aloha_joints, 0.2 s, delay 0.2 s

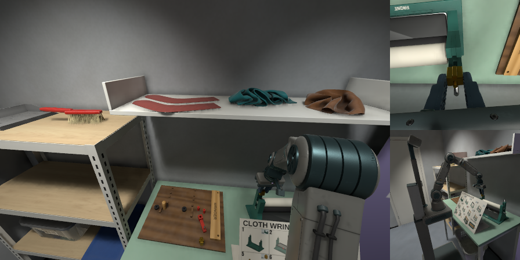R joints 12 23 -4 108 11 37 -30, 570 -120 234, 25 2 -97, -11 99 -1, 23. Torso joints 613. Base. Camera 15 160 807, 90 10 -42, 11 -99 0
[0.209, 0.396, -0.072, 1.882, 0.193, 0.639, -0.527, 0.21, 0.613, 0.000, 0.000, 0.000]

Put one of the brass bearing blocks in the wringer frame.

[0.213, 0.413, -0.067, 1.892, 0.200, 0.610, -0.535, 0.00, 0.613, 0.000, 0.000, 0.000]
